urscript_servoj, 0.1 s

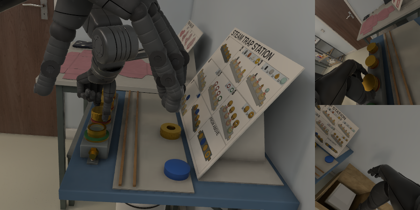R joints 107 60 -56 99 -100 104 -146, 473 -340 282, 0 0 -100, 100 0 0, 96, tips 15 -12 123, 21 106 124, 4 106 125, -13 107 122, -28 104 102. L joints 125 -4 -129 76 129 -101 172, 451 52 63, -1 0 -100, 38 -93 -1, 27, tips 15 -18 124, 15 -76 126, 6 -44 73, -10 -41 66, -21 -39 59. Torso joints 246. Base. Camera 478 -603 386, 15 90 -41, 99 -12 11
servoj([1.8611, 1.0558, -0.9722, 1.7303, -1.7504, 1.8102, -2.5535]) # right
rq_move(0) # right
set_thumb([0.015, -0.012, 0.123]) # right
set_index([0.021, 0.106, 0.124]) # right
set_middle([0.004, 0.106, 0.125]) # right
set_ring([-0.013, 0.107, 0.122]) # right
set_little([-0.028, 0.104, 0.102]) # right
servoj([2.1857, -0.0746, -2.2480, 1.3340, 2.2491, -1.7638, 2.9991]) # left
rq_move(184) # left
set_thumb([0.015, -0.018, 0.124]) # left
set_index([0.015, -0.076, 0.126]) # left
set_middle([0.006, -0.044, 0.073]) # left
set_ring([-0.010, -0.041, 0.066]) # left
set_little([-0.021, -0.039, 0.059]) # left
set_torso([0.246])
set_base([0.000, 0.000, 0.0000])

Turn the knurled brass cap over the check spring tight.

servoj([1.8612, 1.0558, -0.9723, 1.7312, -1.7504, 1.8105, -2.5526]) # right
servoj([2.1935, -0.0125, -2.1499, 1.5089, 2.0046, -1.7191, 2.8061]) # left
rq_move(226) # left
set_thumb([0.016, -0.034, 0.121]) # left
set_index([0.017, -0.059, 0.123]) # left
set_middle([0.006, -0.044, 0.071]) # left
set_ring([-0.010, -0.041, 0.063]) # left
set_little([-0.020, -0.039, 0.056]) # left
